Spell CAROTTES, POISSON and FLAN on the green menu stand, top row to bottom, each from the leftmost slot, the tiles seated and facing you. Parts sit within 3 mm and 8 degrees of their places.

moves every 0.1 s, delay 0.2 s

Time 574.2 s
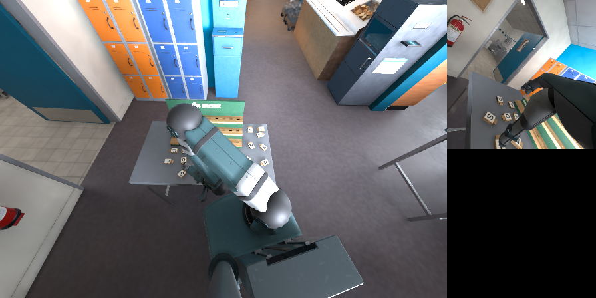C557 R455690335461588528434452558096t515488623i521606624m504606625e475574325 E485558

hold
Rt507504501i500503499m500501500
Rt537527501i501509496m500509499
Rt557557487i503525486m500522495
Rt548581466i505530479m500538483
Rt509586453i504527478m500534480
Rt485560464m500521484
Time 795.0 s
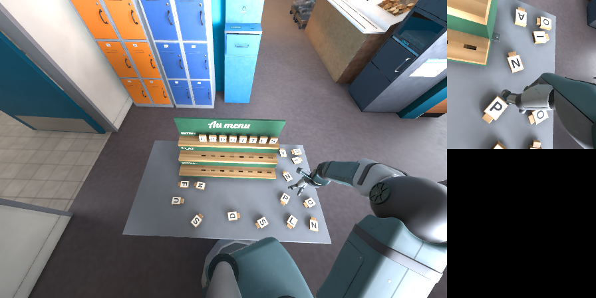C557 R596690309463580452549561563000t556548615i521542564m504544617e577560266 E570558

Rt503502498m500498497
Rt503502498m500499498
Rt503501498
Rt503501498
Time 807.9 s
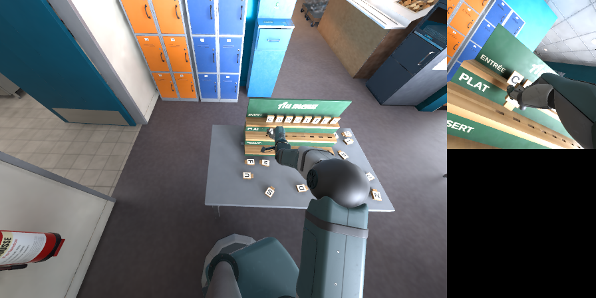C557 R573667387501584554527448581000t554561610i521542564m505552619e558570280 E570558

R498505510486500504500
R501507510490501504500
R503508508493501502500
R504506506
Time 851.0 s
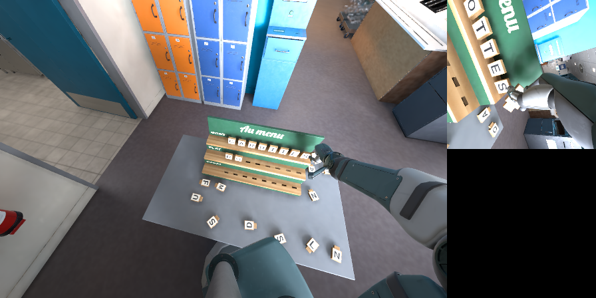C557 R608644335540590515506481598000t553560610i520542564m504551620e561536243 E570558

R472495511525509517500
R476499512522507516500
R482503513516504513500
R488506512511502509500
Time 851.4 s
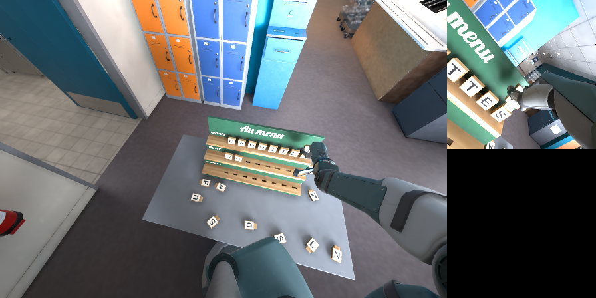C557 R596640340523587543528451583000t553560610i520542564m504551620e559536245 E570558

R494505508506501505500
hold
R499500500
hold
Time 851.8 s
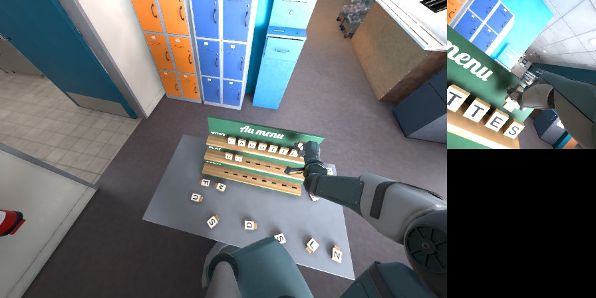C557 R591641344514582555537444574000t553560610i520542564m504551620e560539249 E570558

hold
B494500499
B484500498
B471500497
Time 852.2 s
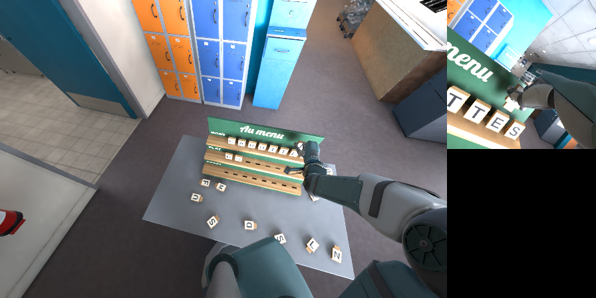C557 R591641344514582555537444575000t553560610i520542564m504551620e559539249 E570558

B460500497
B450500496
B442500494
B436500493
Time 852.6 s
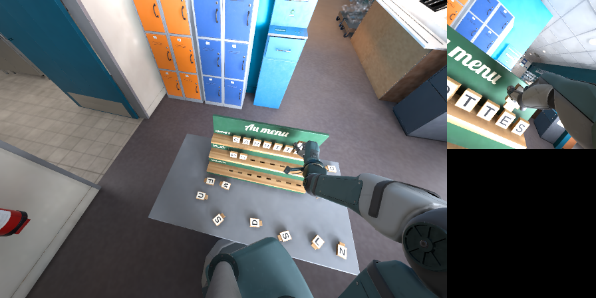C557 R591641344514583555537444575000t553560610i520542564m504551620e557539248 E570558

B432501493
B431501493
B432500495
R500500500 B437500496
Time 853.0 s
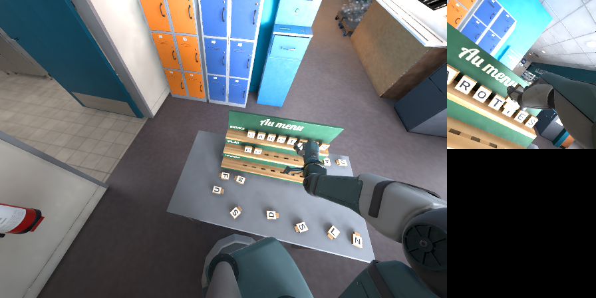C557 R591641344514583555536444575000t553560610i520542564m504551620e557539248 E570558

B442500494
B450500494
B460500496
B471500497
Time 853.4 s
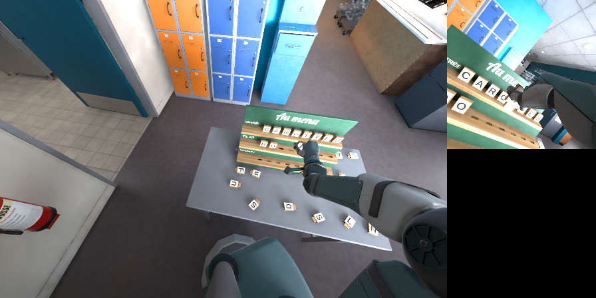C557 R591641344515582555536444575000t553560610i520542564m504551620e558539249 E570558

B482500498
hold
hold
hold
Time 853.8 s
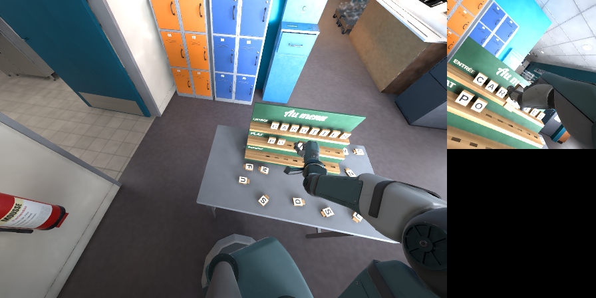C557 R591641344515582555536444574000t553560610i520542564m504551620e560539250 E570558

hold
hold
R503509509
R508520519
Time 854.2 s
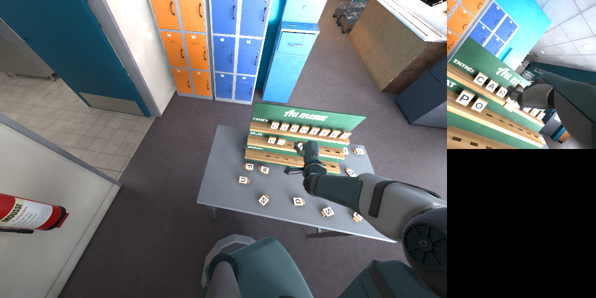C557 R591641344515582555536444575000t553560610i520542564m504551620e560539249 E570558

R511531530
R513537535
R514539536500500500500
R514537535
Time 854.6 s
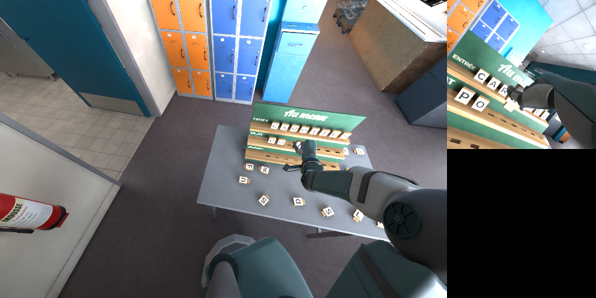C557 R594651353514583554537445575000t553560610i520542564m504551620e565549262 E570558

R511529528
R507521519
R504511510
hold
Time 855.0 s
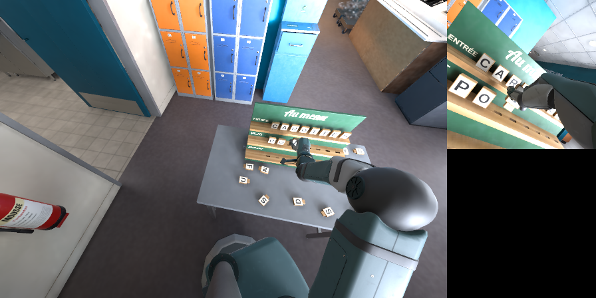C557 R599665366514583554537445575000t553560610i520542564m504551620e569563272 E570558

hold
hold
hold
R500501503495500503500
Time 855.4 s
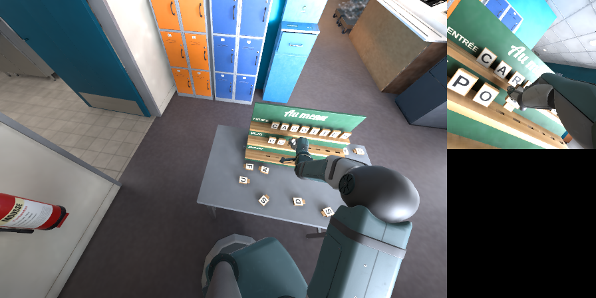C557 R600667368514583554537445575000t553560610i520542564m504551620e569564273 E570558

R499502506489500507500
R499503509486501508500
R499504510487501508500
R502507510490501505500
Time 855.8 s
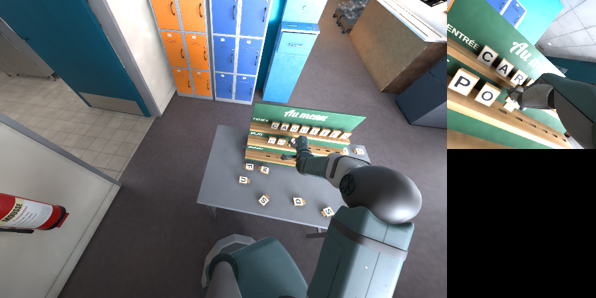C557 R600668370508590544541457581000t553560610i520542564m504551620e568563273 E570558

R504508508494500503500
R505507506497500501500
R504506505
R504505504
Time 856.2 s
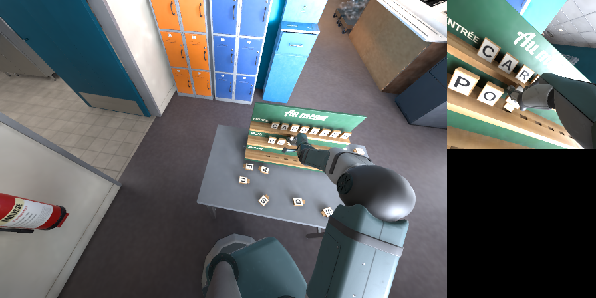C557 R601671373504594534543468584000t553560610i520542564m504551620e569566274 E570558

R504504503500501500500
R503503502
R502502502
R502502502
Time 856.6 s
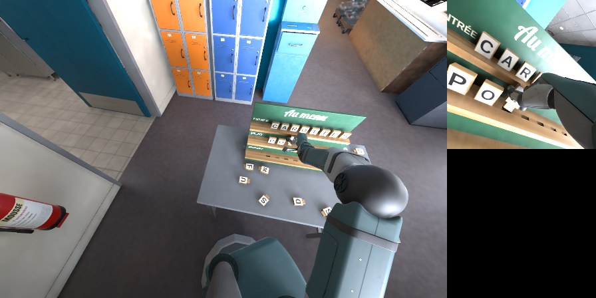C557 R602673375504594534544468584000t553560610i520542564m504551620e570568275 E570558

R502502501
R501502499504500498500
R500502498508499496500
R499503496510499494500
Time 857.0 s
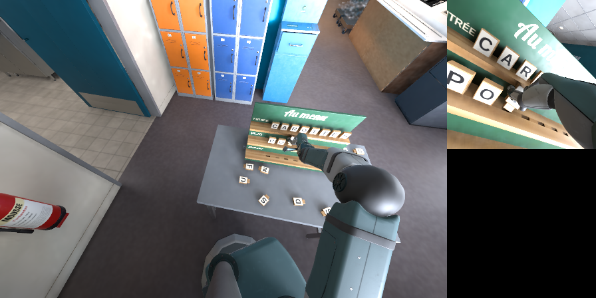C557 R603674375505593537543464583000t553560610i520542564m504551620e570569276 E570558

R499503496511499493500
R499503497508499495500
hold
hold
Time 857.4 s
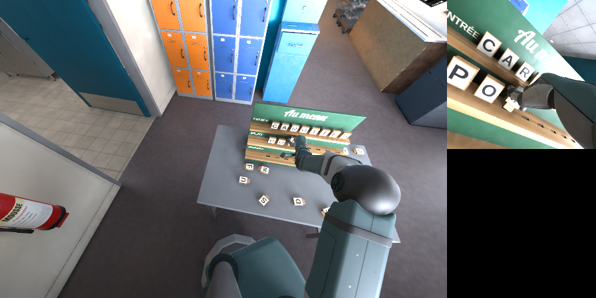C557 R602674374511587548539452579000t553560610i520542564m504551619e571571277 E570558

hold
R499502498504499497500
R498504496508498493500
R497505496509498492500
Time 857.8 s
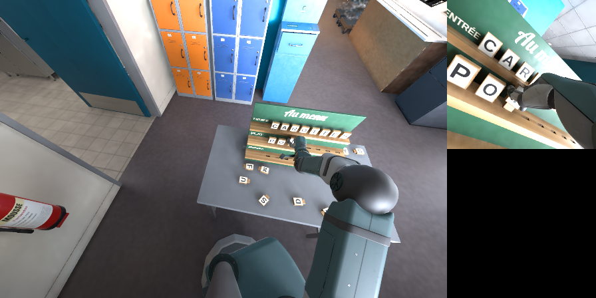C557 R602675374513586550538449577000t553560610i520542564m504551619e571572277 E570558

R498505497508498492500
R499505497506499494500
R499505498504499496500
hold
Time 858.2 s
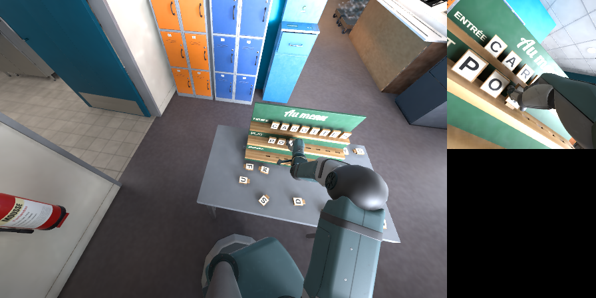C557 R602676373520578559530437572000t553561610i520542564m504551620e571576279 E570558

hold
hold
Rt506491503m501499501
Rt505490504m501497500
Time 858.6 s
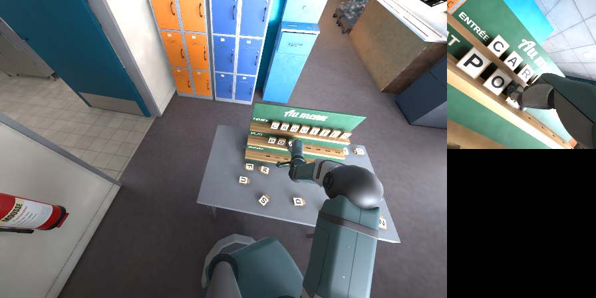C557 R601677373521577561528436571000t553561610i520542564m504551620e571578280 E570558

Rt503489505
Rt502489504m500498500
Rt502489504m499500501
Rt502488503m499502502
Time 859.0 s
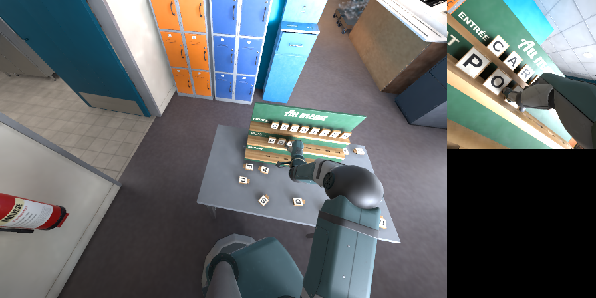C557 R601677373521577561528436571000t557549615i520542564m505549620e571578280 E570558

Rt503489502m499503502
Rt505492500
Rm500501500
Rt504496499
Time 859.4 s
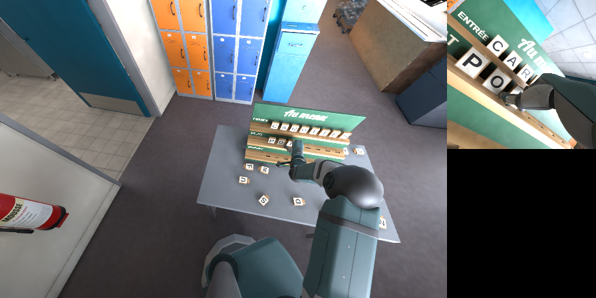C557 R602677373521577561529436571000t558540618i520542564m504551622e571578280 E570558

Rt503496499
Rt502496500
Rt501496500
Rt501496500
Rt500496500
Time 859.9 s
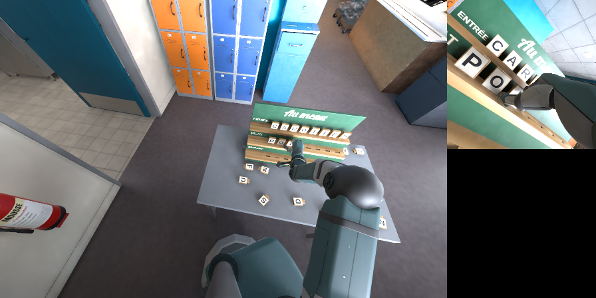C557 R602677373521577561529436571000t558539618i520542564m504551622e571578280 E570558

Rt501496500
Rt502497500
R498499492498500499500t503499499
R495497481496499497500t503499499
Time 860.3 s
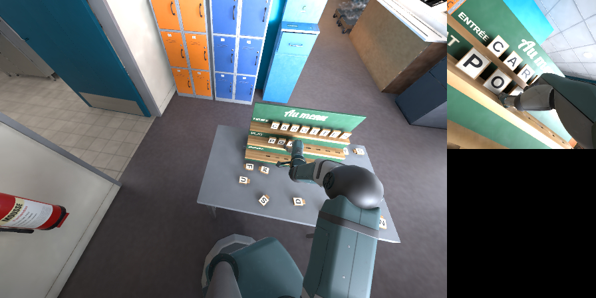C557 R601677373521577561528436571000t558538617i520542564m504551622e571578280 E570558

R490495470491497492500
R486494463485494487500t502499499
R482493460481491484500t502500499m500501501
R480493461478488482500
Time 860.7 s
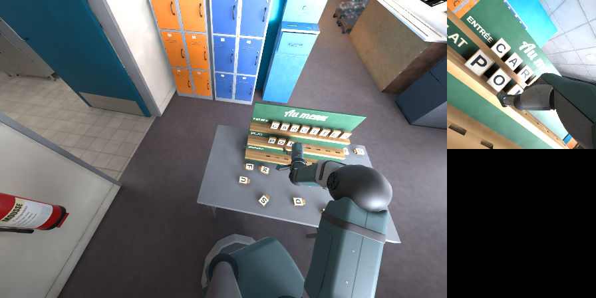C557 R599676364525580554521441578000t561537616i520542564m504551622e569569276 E570558

R479493464476486481500
R479493468476484481500m500500501
R478493472477482482500
R478493475477480482500
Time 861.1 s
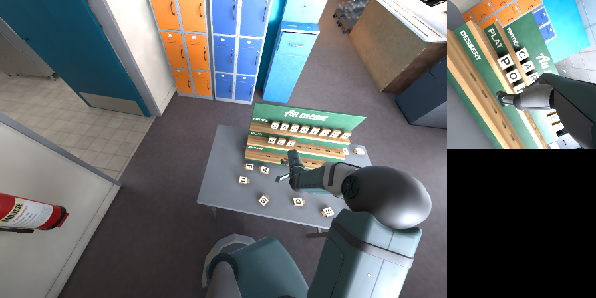C557 R591673347540585534494466594000t563537615i520542564m504552623e564555267 E570558

R477493479477478483500
R476494482478476484500
R475496484479475485500
R473498486479473486500
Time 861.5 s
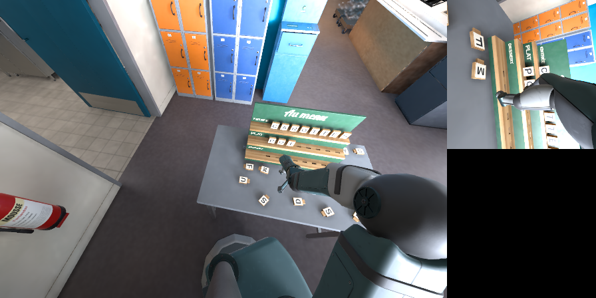C557 R582671337553582521461501592000t563537615i520542564m504552624e557546260 E570558

R472499489480472487500
R470500491481471488500
R468503492482471489500
R467505493483470490500
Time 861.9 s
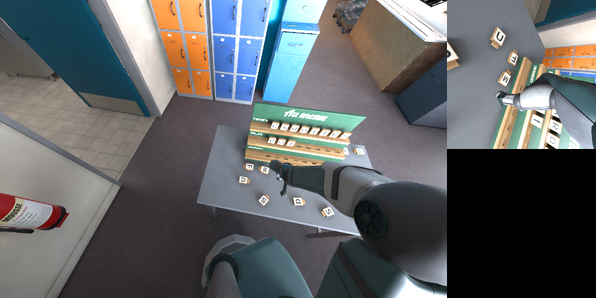C557 R572670331562576521434536566000t563537615i520542564m504552624e552543257 E570558

R465506493484469491500
R464508492484469492500
R463509491485469493500
R463511490486469493500
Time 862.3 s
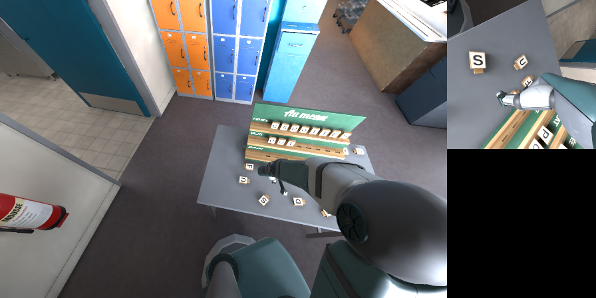C557 R558672329562573531421558522000t563537615i520542564m504552624e545544259 E570558

R462512489486469494500
R461514487486470495500
R462514487487471496500
R465515486489473497500
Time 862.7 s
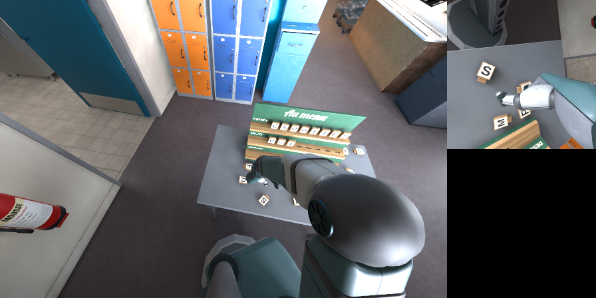C557 R543676325552575541428565474000t563537615i520542564m504552624e538547263 E570558

R472514488491478498500
R481513491493484498500
R489509495496491499500
hold
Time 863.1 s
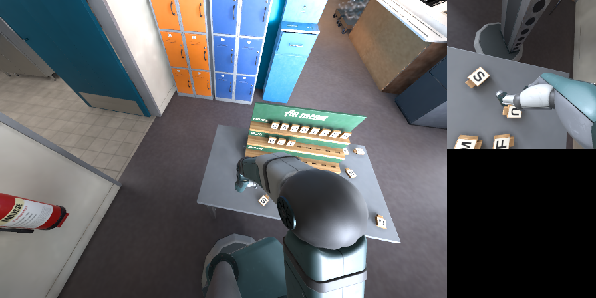C557 R529683320540579546447561442000t563537615i520542564m504552624e531551266 E570558

hold
hold
B502500497
B510500485
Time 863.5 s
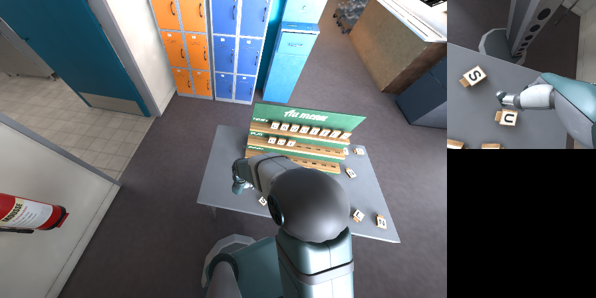C557 R527684319538580547450560437000t563537615i520542564m504552624e530552266 E570558

B523499467
R504500500 B534499453
B538498450
R501500500 B532499457
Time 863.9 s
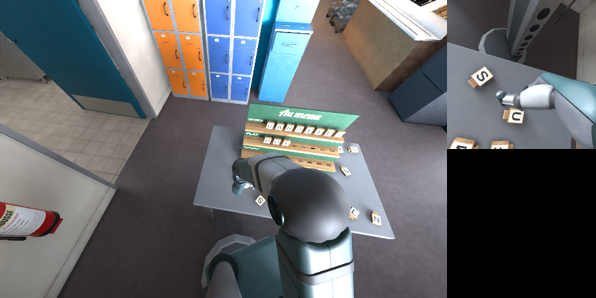C557 R528684319538580547450560438000t563537615i520542564m504552624e534552267 E570558

B519500475
hold
R496499499
hold
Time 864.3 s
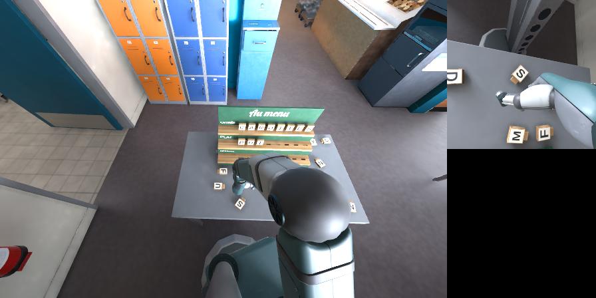C557 R527684319538580547450560438000t563537615i520542564m504552624e529552266 E570558

hold
hold
hold
hold
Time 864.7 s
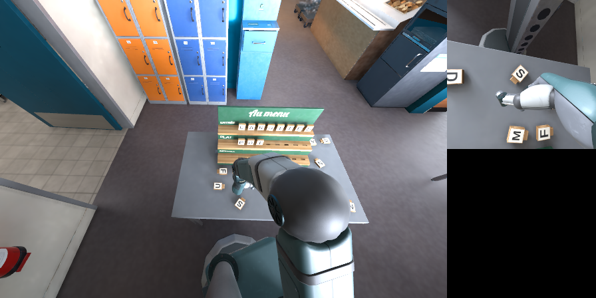C557 R527684319538580547450560438000t563537615i520542564m504552624e530552266 E570558

hold
R501510500
R500518501
R500514501
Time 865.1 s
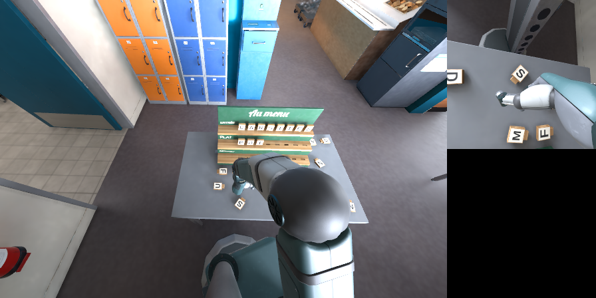C557 R527684319538580547450560438000t563537615i520542564m504552624e530553267 E570558

R500505500
hold
hold
hold
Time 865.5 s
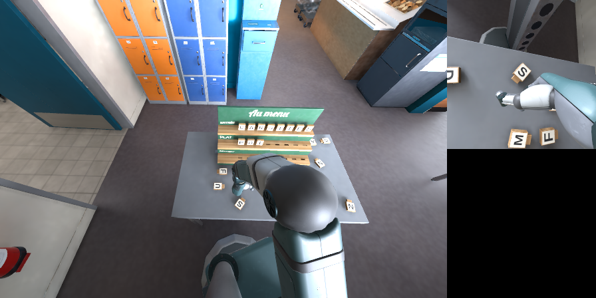C557 R527689319538580547450560438000t563537615i520542564m504552624e529555270 E570558

hold
hold
Rt509491496m501493495
Rt508491497
Rt503507497m500494495
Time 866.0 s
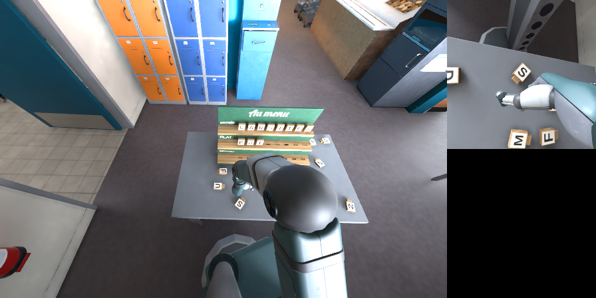C557 R527689319538580547450560438000t563537615i520542564m504552623e529555269 E570558

Rt499517497m500497496
Rt499515497m500497496
Rm500498496
Rt500503499m500498496
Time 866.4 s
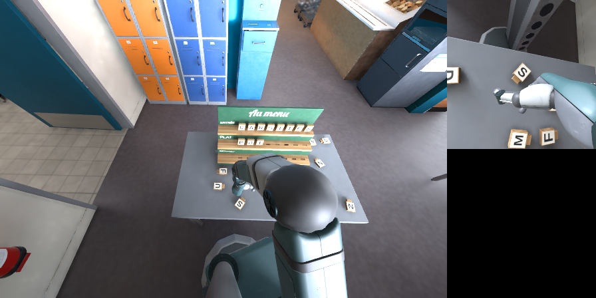C557 R527689319538580547450560438000t569543611i520542564m505544616e529555269 E570558

Rt499502500
Rt499502500
hold
hold
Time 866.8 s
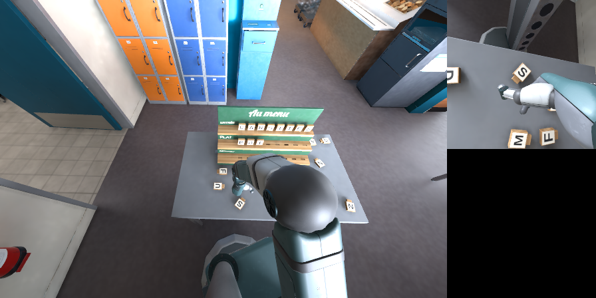C557 R527689319538580547450560438000t568548609i520542564m505541612e529555269 E570558

Rt500501499
hold
Rt499501499
Rt499502499
Rt499502499
Rt499503499
hold
Rt499502499
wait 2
R497501493t501498500
R493502485
R490503480500499500500
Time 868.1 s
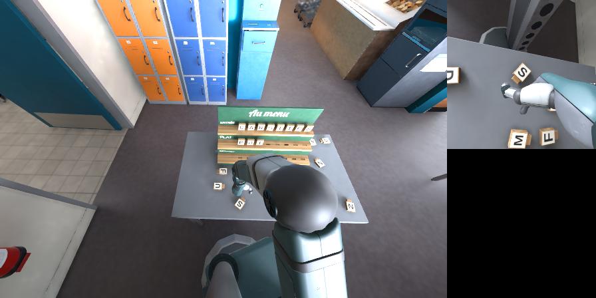C557 R527689319538580547450560438000t566553607i520542564m505541612e529555269 E570558

R490504477
R489506476
R489508476
R491512481500499500500
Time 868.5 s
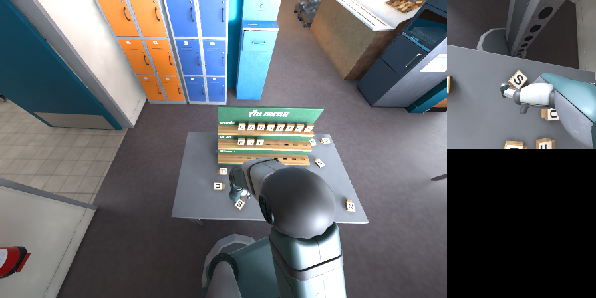C557 R523691310537580547450560437000t567552607i520542564m505541612e526553267 E570558

R494515487
R497516494
R500514497
R500511499
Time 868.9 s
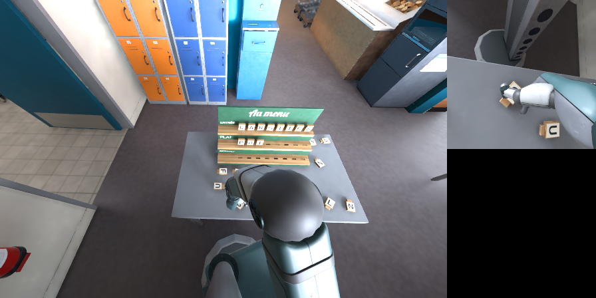C557 R520696304537580547451560437000t567551607i520542564m505541612e522556268 E570558

R500509500
R501506500
R502504498
R503503498
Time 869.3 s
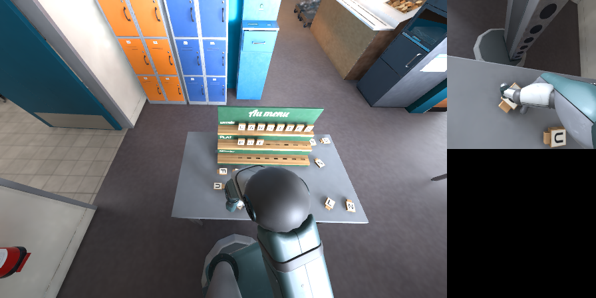C557 R520701303537580547451560437000t567551607i520542564m505541612e522559270 E570558

R502502498500501500500
R501502499
hold
R500501500
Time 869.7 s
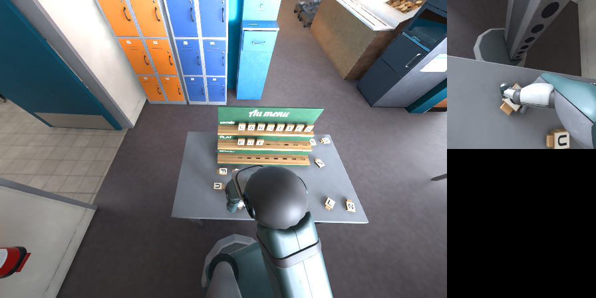C557 R520702303537580547450560437000t567551607i520542564m505541612e522559271 E570558

Rm500502502
Ri501500500m500503502
Rm500504503
Rt491507501
Rm500504503
Rt491507501
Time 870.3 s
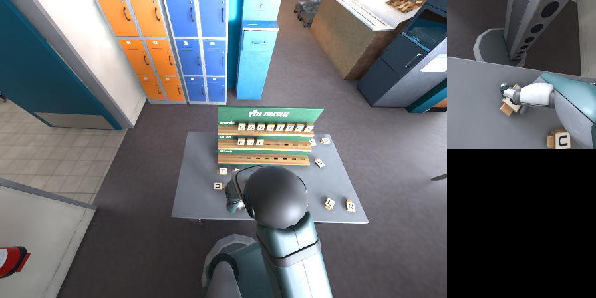C557 R520702303537580547450560437000t565553607i521542564m505541611e522560271 E570558

Rt492507500m500504503
Rt492507499
Rt492508499
Rt492508499
